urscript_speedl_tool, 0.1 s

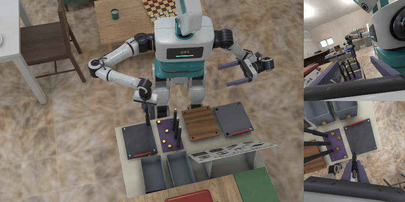R -77 1629 922, 0 100 0, -97 0 23, 17. L 364 1486 1059, -97 7 -23, -22 19 96, 128. Base. Camera 1819, -3 85 52, 100 3 0

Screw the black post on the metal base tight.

speedl(in_tool([0.000, 0.000, 0.000, 0.00, 0.00, 2.16]), a=5) # right
rq_move(255) # right
speedl(in_tool([0.000, 0.000, 0.000, 0.00, 0.00, 0.00]), a=5) # left
rq_move(0) # left
set_base([0.000, 0.000, 0.00])
